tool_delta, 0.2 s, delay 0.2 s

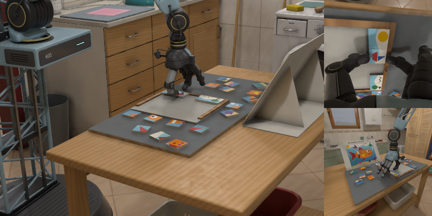R 51 631 1870, 3 100 6, 55 -6 83, 40, tips 0 -34 158, 30 113 166, 0 30 160, -30 113 166. Camera 667, -1 35 94, 100 3 0

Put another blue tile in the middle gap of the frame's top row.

R496491481500500495507t500497500i500508494m500504500r500509493
